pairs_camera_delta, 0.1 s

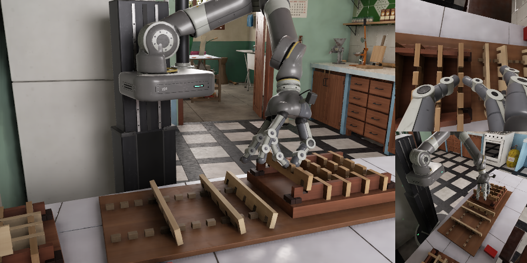R 229 71 902, -4 98 -20, -95 -10 -30, 5, tips 0 -16 174, 30 94 177, 0 13 177, -30 108 171. Base. Camera 415, 0 -97 -26

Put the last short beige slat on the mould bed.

position x=-4 y=+4 z=+0 rotation rx=+1.0 ry=+0.5 rz=-1.9 grip=-5 thumb thumb_x=+0 thumb_y=+27 thumb_z=-15 index index_x=+0 index_y=+0 index_z=+0 middle middle_x=+0 middle_y=-42 middle_z=-27 ring ring_x=+0 ring_y=+0 ring_z=+0 | base forward=+0 left=+0 turn_left=+0.0
